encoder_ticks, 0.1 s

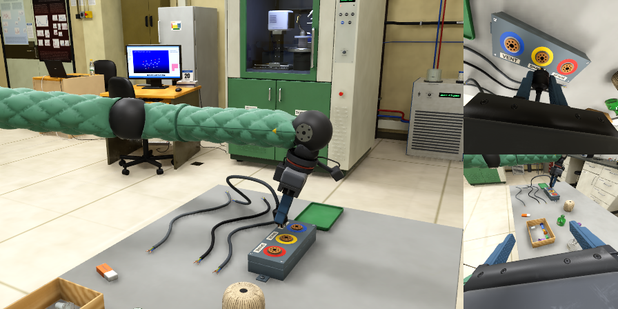R joints 19 50 -8 140 -97 58 -24, 586 -175 1048, 43 83 -35, 90 -36 24, 110. L joints 81 30 -72 45 -100 109 15, 996 408 904, -28 -2 -96, 3 -100 1, 31. Torso joints 605. Camera 1206 -500 1303, -33 91 -27, 94 34 -1
2263,2614,1955,3636,944,2712,1777,110,2971,2394,1224,2557,910,3288,2221,31,605

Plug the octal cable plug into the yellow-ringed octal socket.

2262,2614,1957,3637,945,2711,1776,110,2979,2354,1221,2460,919,3317,2227,21,605
